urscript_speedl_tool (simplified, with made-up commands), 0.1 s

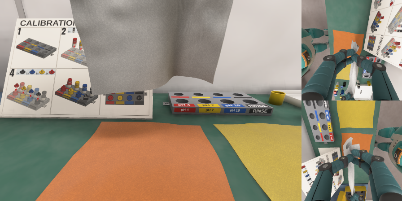R 81 -141 234, 1 100 0, 0 0 -100, 0, tips 0 -4 141, 12 7 145, -12 5 145. L -98 -140 231, 0 100 0, 0 0 100, 0, tips 0 8 142, 12 -1 145, -12 -1 144. Base. Head 0 20. Camera 1001, 0 34 94, 100 0 0

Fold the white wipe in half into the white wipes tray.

right: speedl(in_tool([0.000, 0.000, 0.000, 0.00, 0.00, 0.00]), a=5)
right: rq_move(255)
right: set_thumb([0.000, 0.000, 0.000])
right: set_index([0.000, 0.000, 0.000])
right: set_middle([0.000, 0.000, 0.000])
left: speedl(in_tool([0.000, 0.000, 0.000, 0.00, 0.00, 0.00]), a=5)
left: rq_move(255)
left: set_thumb([0.000, 0.000, 0.000])
left: set_index([0.000, 0.000, 0.000])
left: set_middle([0.000, 0.000, 0.000])
set_base([0.018, -0.171, 0.00])
set_head([0.00, 0.00])
